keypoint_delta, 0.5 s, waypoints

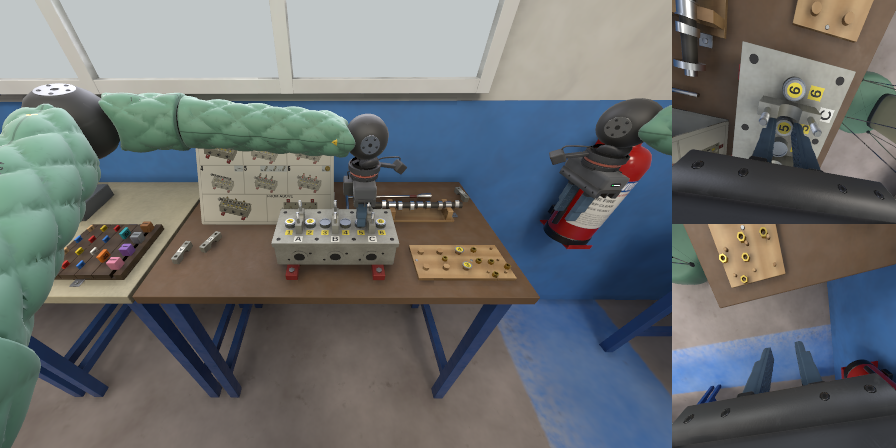R 558 379 506, 0 100 0, 1 0 100, 31. L 61 408 518, 0 100 0, 0 0 -100, 22. Base. Head 0 39. Camera 531, 0 64 77, 100 0 0

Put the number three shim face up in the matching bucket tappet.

R500499507 L500489500500500485500500515 B500500500
